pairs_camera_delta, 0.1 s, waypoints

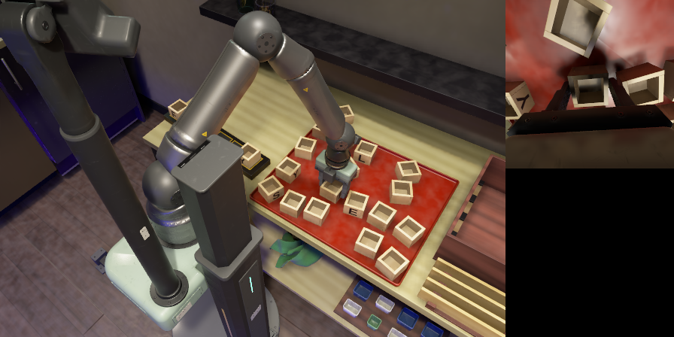R 243 58 1215, 7 64 76, 77 45 -45, 66. Base. Camera 1795, -7 -64 -76

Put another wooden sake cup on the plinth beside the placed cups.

position x=+0 y=+0 z=+0 rotation rx=+0.5 ry=-0.4 rz=-0.3 grip=-38 | base forward=+0 left=+0 turn_left=+0.0
